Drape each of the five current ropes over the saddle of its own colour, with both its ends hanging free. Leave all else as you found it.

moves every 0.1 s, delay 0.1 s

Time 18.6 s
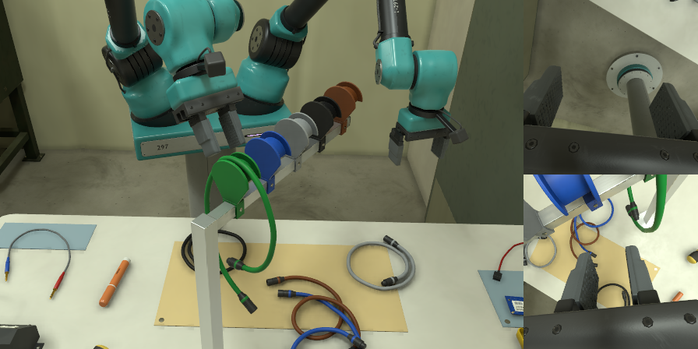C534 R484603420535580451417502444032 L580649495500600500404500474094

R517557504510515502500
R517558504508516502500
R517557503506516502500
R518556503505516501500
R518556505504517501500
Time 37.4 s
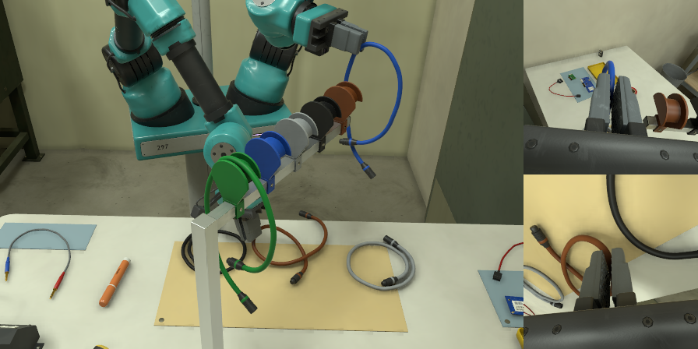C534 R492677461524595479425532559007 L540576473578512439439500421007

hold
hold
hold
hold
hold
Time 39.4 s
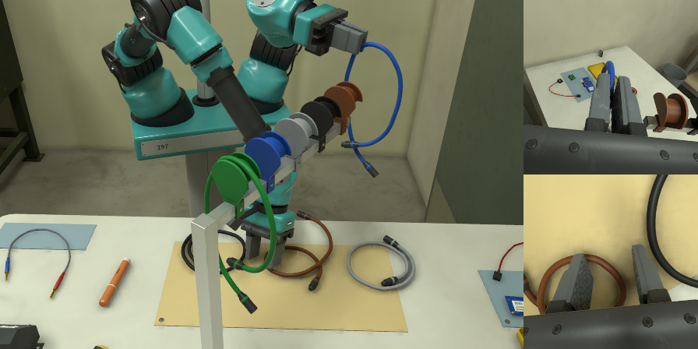C534 R497685451488594469418509557044 L540576473578512439439500421007

R499487500
R497475500500500499500
R493465500502500494500
R489462500503500490500
R491474500502500493500
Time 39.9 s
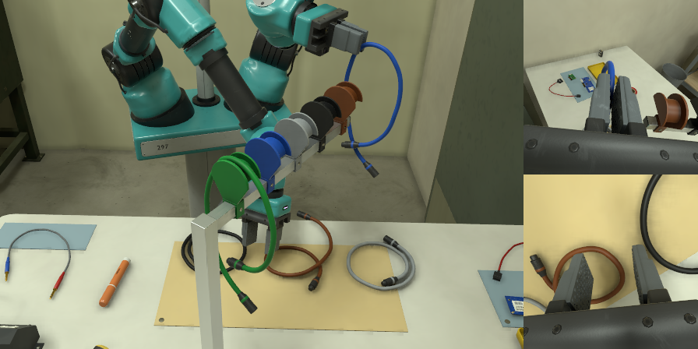C534 R495674451494595470419513557044 L540576473578512439439500421007

R497491500
hold
hold
hold
R494496504501496500488
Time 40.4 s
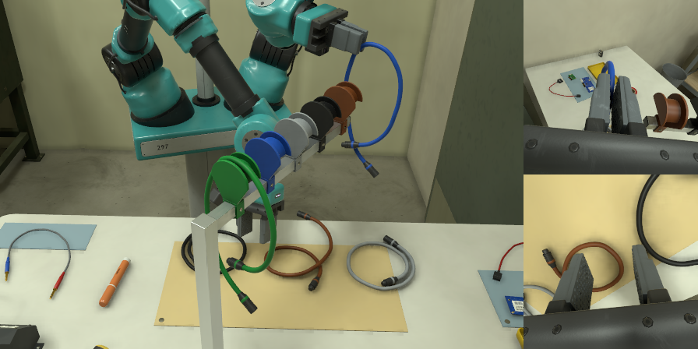C534 R494669451498596471419515557044 L540576473578512439439500421007

R486490509502491500500
R478483514502486501500
R473478518502481502500
R469472522502478503500
R467468525502477503500
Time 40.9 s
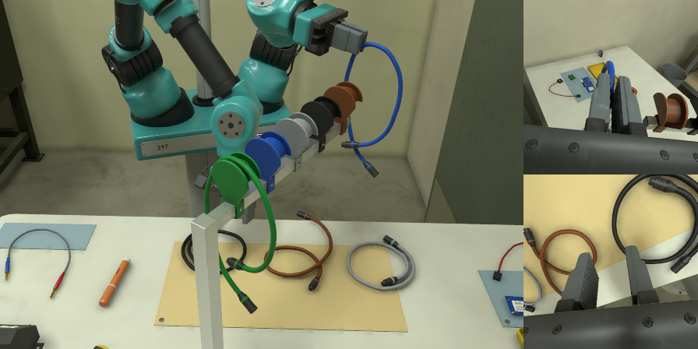C534 R484661458503597474407512536032 L540576473578512439439500421007

R467465527502476503500
R468465528502476504500
R469464529502476504500
R470464529502476503500
R471463529501477503500
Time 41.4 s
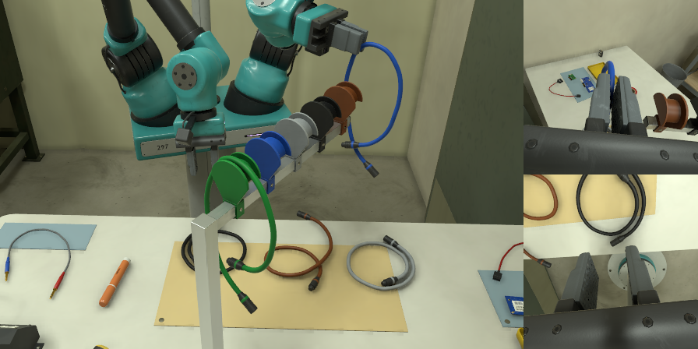C534 R467642473508598479401506492032 L540576473578512439439500421007

R473463530501477504500 L499499500
R473462531501476504500 L493499498
R474462531501476503500 L486499493
R474462531501476503500 L480499483
R475462531502476503500 L477500474
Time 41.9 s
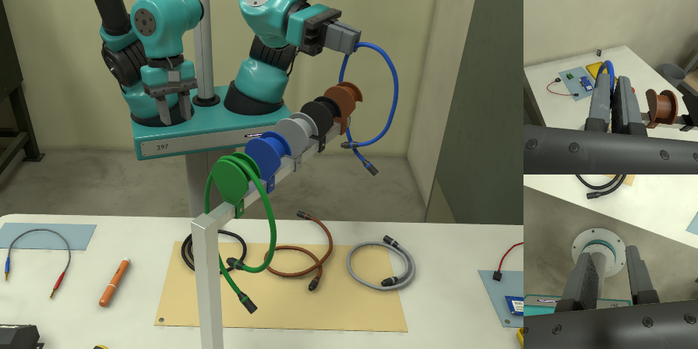C534 R452622490511598484413501450032 L535576471579512439439500421007

R473461532502475502500 L473500466
R473462532501475502500 L471500463
R477467528501478502500 L470500462
R481472523501482501500 L471500462
R485479517501486501500 L471500461
